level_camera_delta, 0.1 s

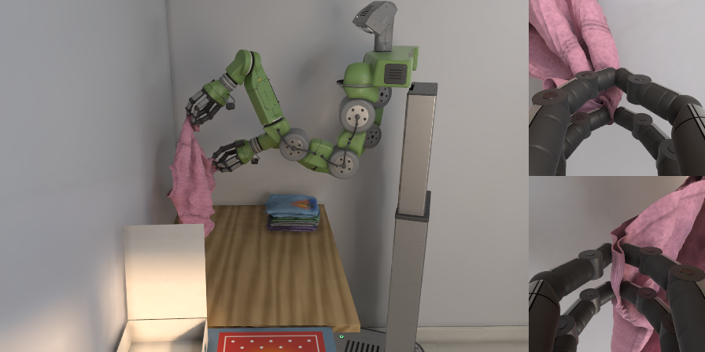R -183 568 1763, -90 43 7, 20 54 -82, 0, tips 19 -7 148, 18 8 148, -18 8 148, -18 -7 148. L -239 356 1605, -73 68 -4, -47 -54 -70, 0, tips 19 3 147, 18 -6 148, -18 -11 145, -18 4 146. Base. Camera 910, 0 33 94, 100 1 0

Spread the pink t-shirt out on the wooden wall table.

R500487510509494495500t499530480i500458470m500458471r500542470 L499502489493508500500t500473483i500541470m500535478r500466475 B500500500
